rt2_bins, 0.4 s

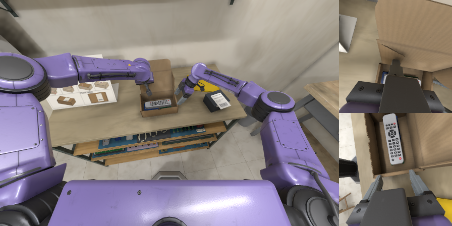R 595 -55 931, -8 46 -88, 99 17 0, 75. L 645 141 1004, 52 10 -85, 17 -98 -1, 0. Base. Head 0 57. Camera 117 0 1496, 54 0 -84, 0 -100 0

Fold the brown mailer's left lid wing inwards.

0 128 128 128 128 128 128 50 118 126 133 128 129 128 255 128 128 128 128 128
